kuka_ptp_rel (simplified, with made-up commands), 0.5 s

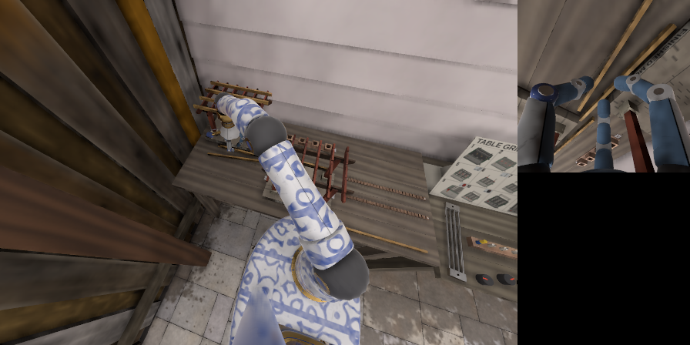R joints -48 62 -4 57 4 62 37, 483 446 132, 0 -1 -100, 99 13 0, 30, tips 0 -23 146, 20 12 147, -20 12 147. Torso joints 578. Base. Camera 3 170 825, 47 14 -87, 29 -96 0

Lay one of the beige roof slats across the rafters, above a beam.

PTP_REL {A1 1.37, A2 9.77, A3 0.34, A4 -6.79, A5 0.04, A6 -3.01, A7 -0.83}
GRIP(30.3)
